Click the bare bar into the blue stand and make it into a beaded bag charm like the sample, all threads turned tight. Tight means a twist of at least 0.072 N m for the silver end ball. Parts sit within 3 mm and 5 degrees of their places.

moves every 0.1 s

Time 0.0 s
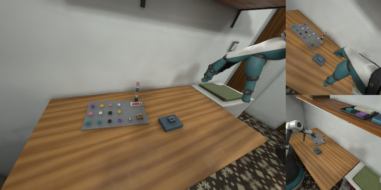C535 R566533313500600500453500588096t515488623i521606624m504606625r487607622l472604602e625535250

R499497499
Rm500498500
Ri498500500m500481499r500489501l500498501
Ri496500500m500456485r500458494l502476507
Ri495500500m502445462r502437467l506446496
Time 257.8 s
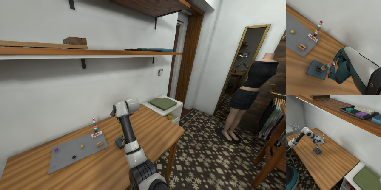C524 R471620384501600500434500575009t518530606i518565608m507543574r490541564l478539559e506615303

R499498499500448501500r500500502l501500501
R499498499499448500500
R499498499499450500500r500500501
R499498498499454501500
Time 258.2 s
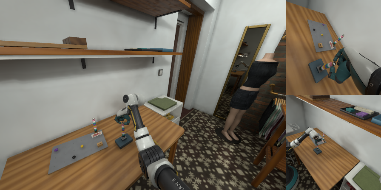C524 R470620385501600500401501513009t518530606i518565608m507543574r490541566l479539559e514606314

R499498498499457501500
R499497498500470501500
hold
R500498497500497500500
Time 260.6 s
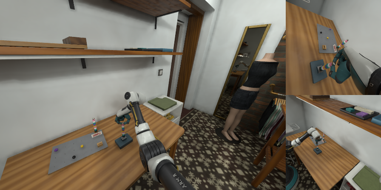C524 R470620384500600500400500508002t517533606i518558608m507544568r490541561l479540555e515601317

R501498498500546499500i501494497m500500497l500500498
R501498498500550499500m500500497r500501497l500500498
R500498498500552500500
R500498498501552500500m500501497r500501498l500501498
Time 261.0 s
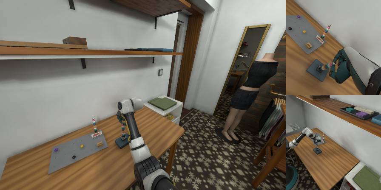C524 R471620384499600499430500572002t517534606i518558608m507544565r490541558l479540553e510613307

R500498497501552499500
R500498497500551499500
R500498497500551499500t501504498m500501499r500501499l500501499
R500498498500552499500
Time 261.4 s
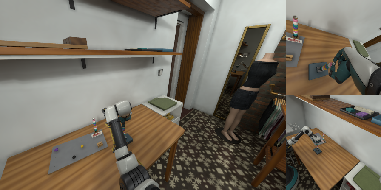C524 R471620384499600500497500600003t517534606i518558608m507545563r490542556l478542551e499615298

R499498497500552498500
R498498497500551498500
R498498498500552499500
R499498498500548499500
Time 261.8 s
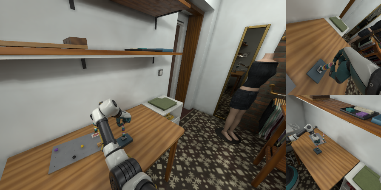C524 R471620384499600500564500577003t517533606i518558608m507545562r490542556l478542551e491606298

R499498498499542499500
R499498498499536499500
R499498498499527500500
R500498498500514500500
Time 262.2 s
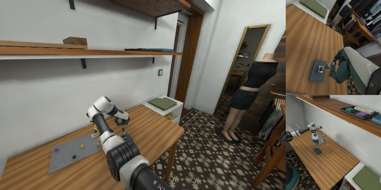C524 R471620383500600500591500540003t517534606i518558608m507545562r490542556l478542551e488590305

hold
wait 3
R500497498
hold
hold
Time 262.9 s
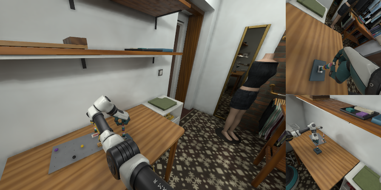C524 R471620383500600500592500539003t517533606i518558608m507545562r490542556l478542551e488589305

R500498498500499500500t501503499i501496498r500501500
R500498498500496500500t500501499i500498499r500501500
R500498498500484500500t500499500i500501500r500499500
R500498499500472500500t500497500i500503500r500499500
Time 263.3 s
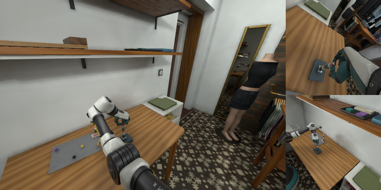C524 R471620383500600500588500548004t517533607i518559608m507545562r490543556l478542551e488593304

R501498499500463500500t500495500i500504500
R501498499500456500500
R501499499500451500500t500499500i499503500m500499503r500499502l500499501
R500499499501449499500m500499506r500497503l501498505
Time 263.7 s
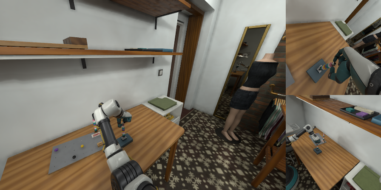C524 R471620384499600499537501593010t517529607i518564608m507545564r490541557l478542552e492608298

R500498500501449499500r500499506l500499503
R500498500500449500500m500500506l501498505
R499498500500449500500m500500506r500500503l500499504
R499499500500449500500m500499505r500500502
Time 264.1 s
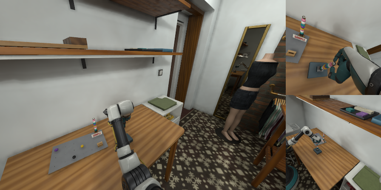C524 R471620384501600500465500594010t517529607i517564608m507544572r491540563l479539558e500615299

R499498500500449500500r500500502l500500502
R499498499500448501500
R499498499499448501500r500500502l501500501
R499498499499448500500
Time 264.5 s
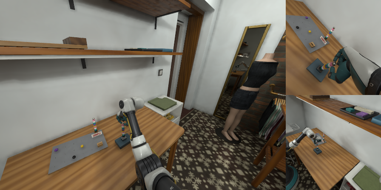C524 R471620385501600500411501546009t517529607i517564608m507543574r491540565l479539559e511612308

R499497499499449501500r500500502
R499498498499453501500
R499498498499458501500
R499497497500470501500
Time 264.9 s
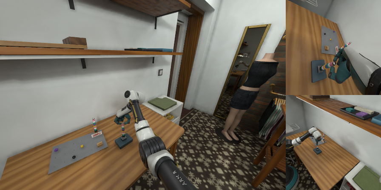C524 R470620384500600500401500484009t517529607i517564608m507543574r491540566l479539559e514597318

hold
R500498498500497500500
hold
R500498498
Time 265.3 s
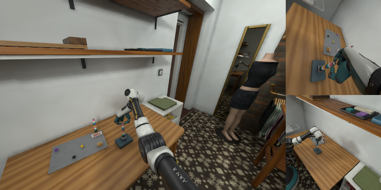C524 R470620384500600500403500478009t517529607i517564608m507543574r491540566l479539559e513593320

hold
hold
Rt501505500i501494500
hold
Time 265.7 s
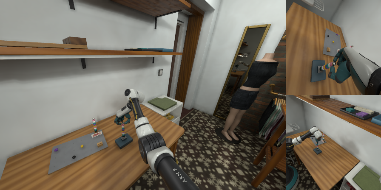C524 R470620384500600500403500478006t518531607i518561608m507543574r491540566l479539559e513593320

Ri501494500
Rt500500499i500499499
Ri500497498r499500499
Rt500503498i501495497m500500497r500500497l500500498
R500498499500505500500t500504498
R501498499500519499500t500505498i501494497m500500497r500500497l501500497
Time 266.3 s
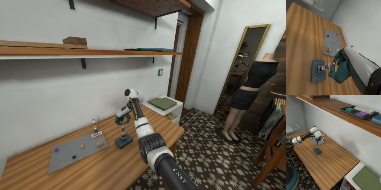C524 R470620384500600500402500480003t518533606i518559608m507543571r490540564l479539558e514594319

R501498499500532499500m500500497r500500497
R501498498501541500500m500500497l501500498
R501498499501547500500m500500497r500500497l500500498
R501498499500550500500t501504498m500500497r500500497l500500498
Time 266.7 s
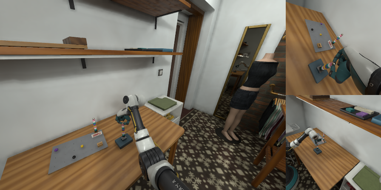C524 R471620384500600500406500534002t517534606i518559608m507543568r491540561l479539555e514609312

R501498498500551500500
R501498498500552500500m500500497r500501497l500501498
R501498498500552500500
R501498497500552499500
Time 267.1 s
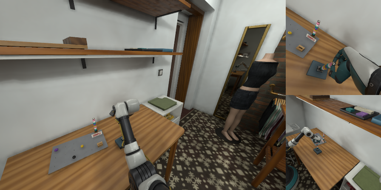C524 R471620384499600499454500589002t518534606i518559608m507543565r491540558l479540553e504616301

R501498497500551499500m500501498r499501499l500501499
R500498498500551499500
R500498497500551499500
R500498497500551499500m500501500r500501499l500501499
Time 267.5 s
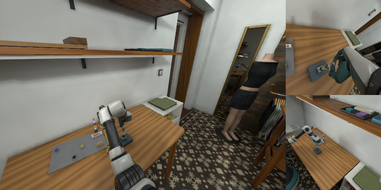C524 R471620384499600499525501597003t518534606i518559608m507544563r490541557l478541552e494611297

R500498498500552499500
R500498498500549499500
R500498497500542499500
R499498498500537500500
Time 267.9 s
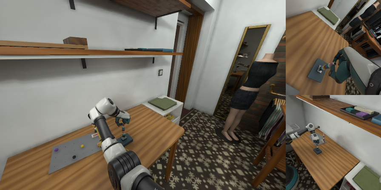C524 R471620383500600500580500559003t518534606i518558608m507545563r490542556l478542551e489597302

R500497498500525500500
R500497498500512500500
Rr500501500
Rt500503498i501495498
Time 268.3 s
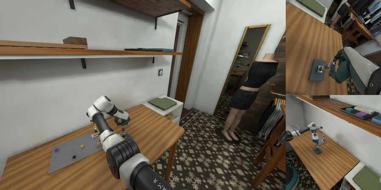C524 R471620383500600499592500539003t518534606i518558608m507545563r490542556l478542551e488588305

Rt500501499i501497499l500499500
R500498498501499500500i500498500m500500501r500500501
R500498498501498500500t500501500i500499500m500500501r500499500l500500501
R500499499500494500500t500499500i500501499m500500499l500501500
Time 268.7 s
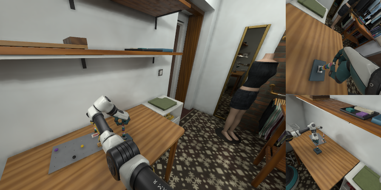C524 R471620383500600500591500541004t518533606i518559609m507545564r490542557l478542551e488589305

R500499499500481500500t500496501i500503499m500500499r500500499
R501499499500470500500t500496499i500504499
R501499498500461500500
R500498499500455500500t500500499i499503500m500499504r500499502l500500501
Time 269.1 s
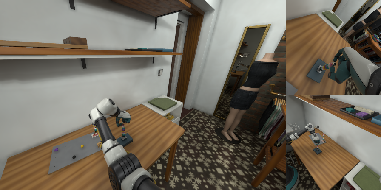C524 R471620383500600499564501577010t518529606i518563608m507545563r490542556l478542551e490602300

R500498499500451500500m500498507r500499504l501498504
R500498500501449500500t500500501m500498507r500498507
R500498500501449500500m499500506r500499506l501498505
R500499500500449500500m499500505l500500503
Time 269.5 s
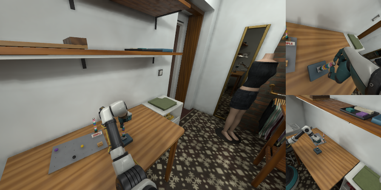C524 R471620384500600500497500600009t518529606i518565608m506543571r490540563l479540556e496613297

R499498500500448500500r500500502l500500502
R499498500500448500500m500500502r500500502l500500502
R499498500500448500500
R499498499500448501500r500500502
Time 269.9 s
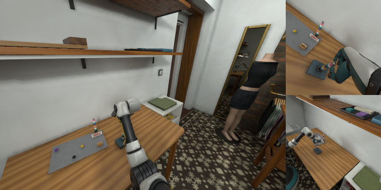C524 R471620385501600500431500572010t518529607i517565608m506543574r490540565l478540559e507615304

R499498499500448501500l500499501
R499498499499448500500
R498497499499451500500l501499501
R498497498499456501500
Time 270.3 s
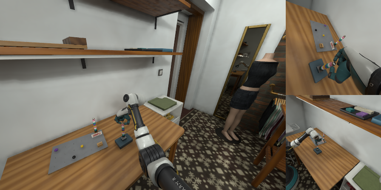C524 R470620385501600500400501509010t518529607i517565608m506543574r490540566l479539560e514605314

R499498497499460501500
R500498498500473501500
R500497498500488500500
hold
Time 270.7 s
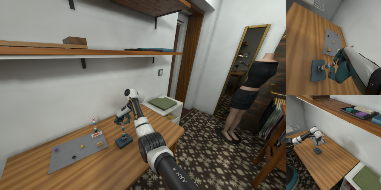C524 R470620384500600500403500477010t518529607i517565608m506543574r490540566l479539560e513592320

hold
hold
Rt500505500i501495500
hold
Ri501495500
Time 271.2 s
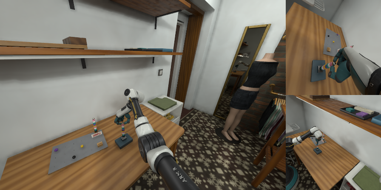C524 R470620384500600500403500477005t518532607i518562608m506543574r490540566l479539560e513592320

Ri500495500
Rt500498499i500499499
Rt500500498i500497498m500500499r500500498l500500499
Rt500503497i501496497m500500497r500500497l500500497
hold
R500498498500506500500t500505499i501495498m500500497r500500497l501500497
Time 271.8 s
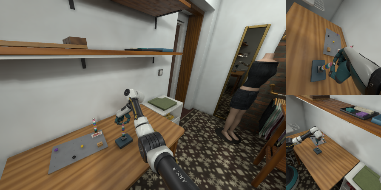C524 R470620384500600500403500477003t518533605i518559607m506543571r491540564l479539557e513592320

R501498498500521500500m500500497r500500497l501501497
R501498498500533500500i501494498m500500497
R501498498500542500500m500500497r500500497l500500498
R501499499500548500500t501504498m500500497r499500497l500500498
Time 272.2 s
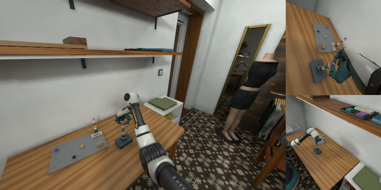C524 R470620384500600500402500518002t517533606i519559608m506543568r491540561l479540554e515605314

R501499498500550500500
R501499498500551500500m500500497r500501498l500501498
R501499498500552499500
R500498498500552499500
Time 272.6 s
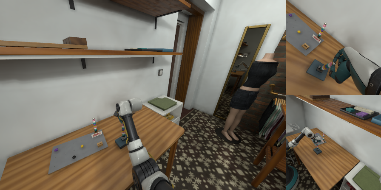C524 R471620384499600499439500579002t518534606i519559608m506543564r490541558l479540552e507615304

R500498497500551499500m500501499r499501499l500501499
R500499497500551499500
R500499497500552499500
R499498497500551499500m500501499r500501499
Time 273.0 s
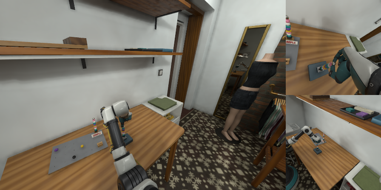C524 R472620384499600499509501600003t518534606i519559608m506544563r490541557l478541551e496613297

R499498498500551499500
R499498498500552499500
R499498498500547499500
R499498498500541499500
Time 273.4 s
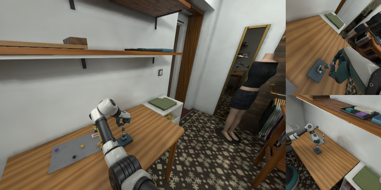C524 R471620384500600500571500570003t518534606i519559608m506545563r490542556l478541551e490601300

R499498498500537500500
R500498498500524500500
R500498498500510500500
hold
